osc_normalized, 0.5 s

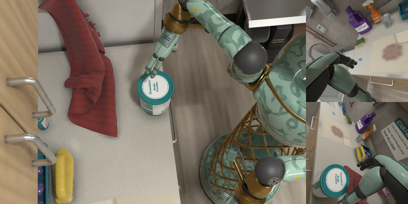R 214 -370 1132, 1 -6 -100, 100 -1 1, 81, tips 13 -10 103, 18 89 104, 3 89 105. L 455 -12 1147, 0 0 -100, -100 0 0, 81, tips 13 10 103, 18 -89 104, 3 -89 105. Camera 641 -69 2086, -31 -24 -92, -63 78 1

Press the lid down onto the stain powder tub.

done
